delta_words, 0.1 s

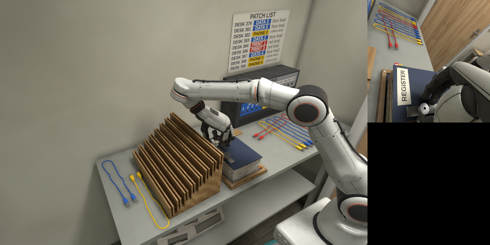R 134 581 762, 2 100 -1, 99 -2 -10, 34, tips 21 39 177, 34 94 178, 8 94 178, -14 58 89, -31 56 81. Base. Camera 705, -1 53 85, 100 1 0

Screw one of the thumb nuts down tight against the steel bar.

R left 1 up 1 away 1 ccw 3 close 1t500500500i500500500m501500499r500500503l500500502 B500500500
